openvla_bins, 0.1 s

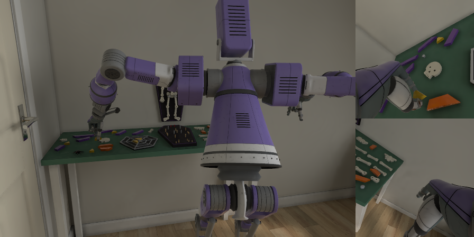R 653 -13 1318, -1 97 25, -14 -25 96, 72, tips 15 -12 123, 15 106 124, 6 44 74, -10 40 66. L -431 98 1259, -8 98 20, 62 20 -76, 9, tips 15 -30 125, 15 -62 126, 7 -45 63, -10 -43 56. Base. Camera 469, 1 -97 -25

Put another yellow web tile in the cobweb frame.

128 128 128 128 128 128 190 128 128 128 128 128 128 128 128 128 128 128 128 136 128 130 128 122 126 0 128 128 128 128 128 128 128 128 128 128 128 128 128 128 128
